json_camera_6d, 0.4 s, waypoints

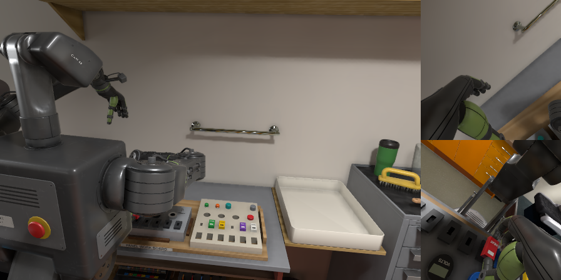R -285 294 995, -2 95 31, -13 30 -94, 21, tips 17 22 106, 17 71 107, 6 45 63, -10 42 56, -22 42 51. L -375 -89 1052, -3 95 31, -22 30 -93, 96, tips 15 12 123, 21 -106 124, 4 -106 125, -13 -107 122, -28 -104 102. Base. Camera 681, 3 -95 -31
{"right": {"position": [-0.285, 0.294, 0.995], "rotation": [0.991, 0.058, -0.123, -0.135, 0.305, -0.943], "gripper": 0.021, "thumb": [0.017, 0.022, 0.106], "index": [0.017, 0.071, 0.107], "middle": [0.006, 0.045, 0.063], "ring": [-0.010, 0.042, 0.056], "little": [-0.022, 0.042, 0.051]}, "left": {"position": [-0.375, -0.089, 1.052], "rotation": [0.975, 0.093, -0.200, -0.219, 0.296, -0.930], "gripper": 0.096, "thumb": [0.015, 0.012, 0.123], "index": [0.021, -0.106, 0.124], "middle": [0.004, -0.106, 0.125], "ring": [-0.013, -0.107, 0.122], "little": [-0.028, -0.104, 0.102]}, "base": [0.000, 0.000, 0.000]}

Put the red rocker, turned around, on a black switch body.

{"right": {"position": [-0.288, 0.296, 0.996], "rotation": [0.995, 0.046, -0.083, -0.094, 0.312, -0.945], "gripper": 0.006, "thumb": [0.017, 0.028, 0.105], "index": [0.018, 0.064, 0.105], "middle": [0.006, 0.045, 0.063], "ring": [-0.010, 0.042, 0.056], "little": [-0.021, 0.042, 0.051]}, "left": {"position": [-0.374, -0.089, 1.052], "rotation": [0.975, 0.095, -0.200, -0.219, 0.296, -0.930], "gripper": 0.096, "thumb": [0.015, 0.012, 0.123], "index": [0.021, -0.106, 0.124], "middle": [0.004, -0.106, 0.125], "ring": [-0.013, -0.107, 0.122], "little": [-0.028, -0.104, 0.102]}, "base": [0.000, 0.000, 0.000]}
